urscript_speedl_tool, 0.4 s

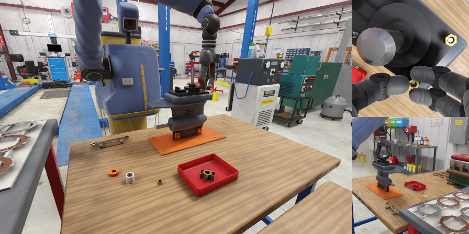R 137 127 751, -1 100 0, 44 0 90, 0, tips 0 -13 158, 15 9 160, -15 9 160. Camera 384, 1 33 94, 100 -2 0

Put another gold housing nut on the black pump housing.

speedl(in_tool([0.000, 0.000, 0.003, 0.00, 0.00, 0.00]), a=5)
rq_move(255)
set_thumb([0.000, -0.004, -0.001])
set_index([0.000, 0.006, -0.001])
set_middle([0.000, 0.006, -0.001])
